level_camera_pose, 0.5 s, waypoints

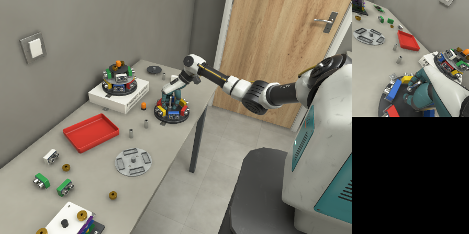R 24 687 924, 0 99 -14, -99 -2 -14, 11, tips 15 28 124, 16 65 125, 7 44 67, -10 41 59, -22 40 54. Base. Camera 737, 5 63 78, 100 -7 0
R506672481500599486401498486011t500500500i500500500m500500500r500500500l500500500 B500500500

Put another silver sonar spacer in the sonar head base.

R506663481500599486401498486011m500500506r500500506l500499504
